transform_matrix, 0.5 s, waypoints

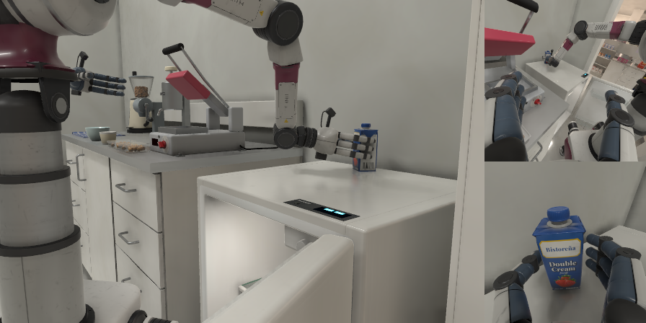R 484 -724 921, 20 -96 -18, -98 -21 0, 68, tips 0 -45 145, 23 41 147, 0 41 147, -23 42 147. L 485 86 1124, -20 -97 -10, -96 18 19, 126, tips 0 76 145, 23 -74 147, 0 -74 147, -23 -74 147. Camera -620 -552 1039, 97 17 -15, 17 -99 -1
right matrix: 0.040 -0.979 0.202 0.484 -0.171 -0.206 -0.963 -0.724 0.984 0.004 -0.176 0.921; gripper: 0.068; thumb: 0.000 -0.045 0.145; index: 0.023 0.041 0.147; middle: 0.000 0.041 0.147; ring: -0.023 0.042 0.147
left matrix: 0.167 -0.965 -0.204 0.485 -0.136 0.182 -0.974 0.086 0.976 0.190 -0.101 1.124; gripper: 0.126; thumb: 0.000 0.076 0.145; index: 0.023 -0.074 0.147; middle: 0.000 -0.074 0.147; ring: -0.023 -0.074 0.147

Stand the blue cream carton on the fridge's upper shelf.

right matrix: 0.040 -0.979 0.202 0.484 -0.172 -0.206 -0.963 -0.724 0.984 0.004 -0.176 0.921; gripper: 0.051; thumb: 0.000 -0.037 0.145; index: 0.023 0.031 0.147; middle: 0.000 0.031 0.147; ring: -0.023 0.031 0.147
left matrix: 0.167 -0.964 -0.204 0.485 -0.136 0.182 -0.974 0.086 0.976 0.191 -0.101 1.124
